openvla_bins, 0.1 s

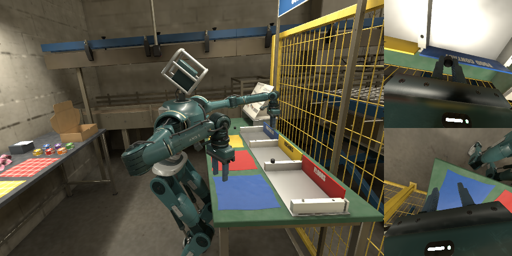R 108 178 749, 6 95 31, -52 -24 82, 46. L 562 -19 1372, 8 95 31, 2 -31 95, 20. Base. Camera 559, -7 -95 -30

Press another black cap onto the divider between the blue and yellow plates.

128 128 128 128 128 128 106 115 131 120 129 128 129 1 128 128 128
